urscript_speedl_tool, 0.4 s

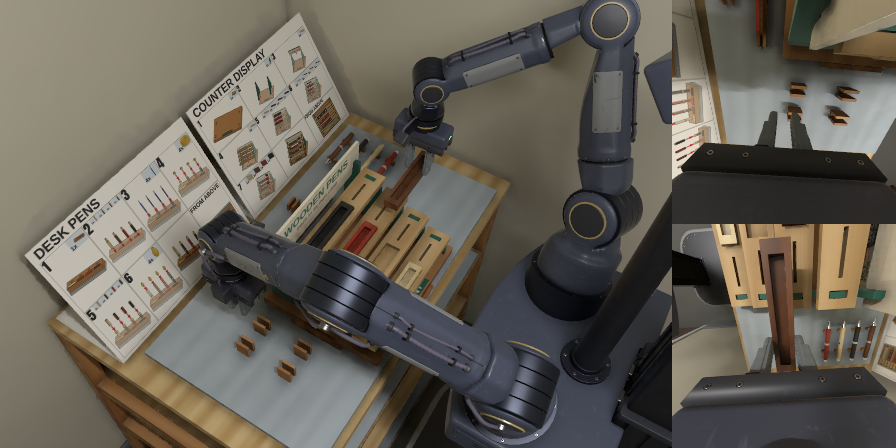R 179 1040 962, -1 100 -2, -85 0 52, 30. L -179 1114 664, 0 100 0, 84 0 -54, 18. Base. Camera 2058, 0 79 61, 100 -1 0

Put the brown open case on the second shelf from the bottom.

speedl(in_tool([0.225, -0.032, 0.017, -0.01, 0.03, 0.03]), a=5) # right
rq_move(255) # right
speedl(in_tool([-0.001, 0.000, 0.000, 0.00, 0.00, 0.00]), a=5) # left
rq_move(212) # left
set_base([0.000, 0.000, 0.000])
